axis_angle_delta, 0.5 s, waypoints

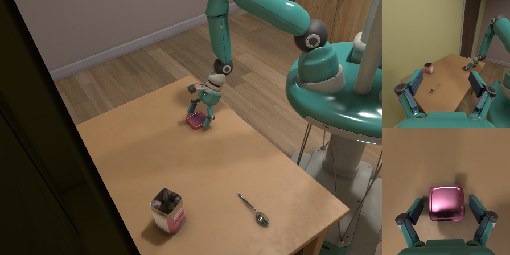R 316 -518 15, 52 -25 -82, -44 -90 0, 96. L 402 71 395, 26 -96 -7, -97 -25 -7, 96. Camera 1115 51 890, -58 -44 -68, -53 85 -10

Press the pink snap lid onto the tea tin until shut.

right position: 0.0 0.0 0.0; rotation: 0.08 0.67 -0.74 0.5; gripper: 6.4
